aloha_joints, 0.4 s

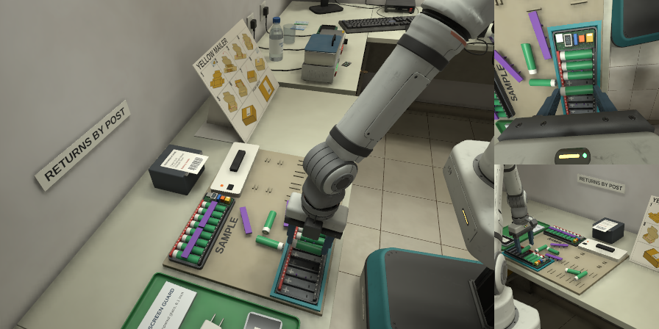R joints -31 35 111 -6 30 132, 508 251 821, 9 -1 -100, -99 11 -9, 64. Torso joints 456. Base. Camera 515 664 1408, 20 -72 -66, -97 -23 -5
[-0.535, 0.616, 1.940, -0.108, 0.521, 2.307, 0.58, 0.456, 0.000, 0.000, 0.000]

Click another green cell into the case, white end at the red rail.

[-0.535, 0.628, 1.942, -0.111, 0.506, 2.310, 0.50, 0.456, 0.000, 0.000, 0.000]
